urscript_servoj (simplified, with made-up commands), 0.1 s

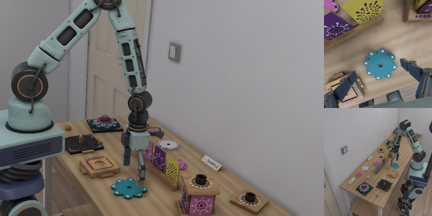R joints 22 34 -14 131 29 18 -42, 318 -196 53, 0 2 -100, -33 -94 -2, 138. Torso joints 404. Base. Camera -448 -1085 723, 66 67 -33, 73 -67 10
servoj([0.3843, 0.5960, -0.2461, 2.2941, 0.5026, 0.3143, -0.7322])
rq_move(0)
set_torso([0.404])
set_base([0.000, 0.000, 0.0000])

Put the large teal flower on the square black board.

servoj([0.4227, 0.6296, -0.2074, 2.2945, 0.5252, 0.2625, -0.7523])
